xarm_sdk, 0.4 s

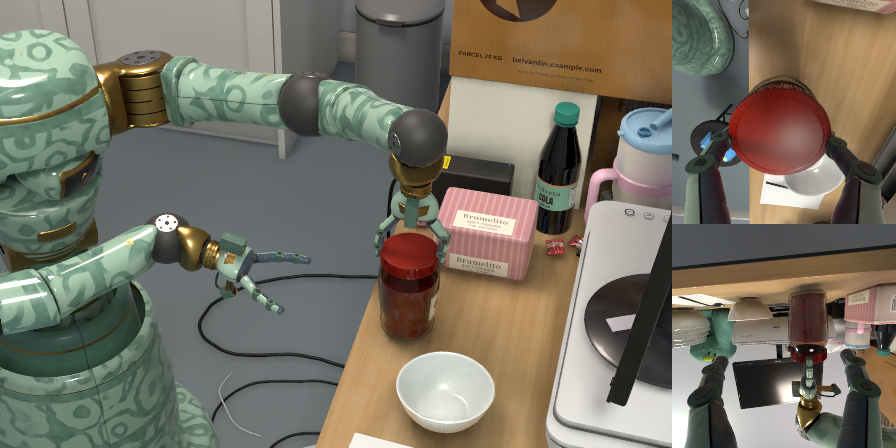R 463 198 830, 73 66 -19, -67 74 0, 83, tips 0 -50 96, 0 50 97. L 541 328 880, 0 0 -100, 67 74 0, 64, tips 0 35 97, 0 -40 97. Camera 1425 -287 1762, -68 39 -61, 50 87 0
right.set_servo_cartesian([463.3, 197.7, 830.1, 179.1, 79.0, -138.7])
right.set_gripper_position(850)
right.move_thumb(0.0, -50.1, 95.9)
right.move_index(0.0, 49.5, 96.5)
left.set_servo_cartesian([541.0, 327.5, 879.6, -180.0, 0.3, 138.0])
left.set_gripper_position(654)
left.move_thumb(0.0, 34.7, 97.2)
left.move_index(0.0, -40.2, 97.4)

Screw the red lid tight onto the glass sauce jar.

right.set_servo_cartesian([463.3, 197.5, 830.5, 179.1, 79.0, -138.7])
right.move_index(0.0, 49.7, 96.3)
left.set_servo_cartesian([540.4, 336.3, 872.8, -180.0, 0.3, 138.0])
left.set_gripper_position(501)
left.move_thumb(0.0, -1.0, 88.2)
left.move_index(0.0, 21.9, 65.3)
